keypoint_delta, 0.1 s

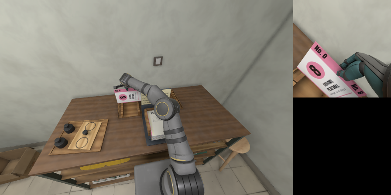R -155 485 630, -2 99 12, -15 -12 98, 0, tips 13 37 103, 18 44 105, 3 44 104. Base. Camera 695, 0 67 74, 100 0 0

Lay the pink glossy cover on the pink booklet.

R485473482503500482507503482t506535477i498476485m502487492 B500500500
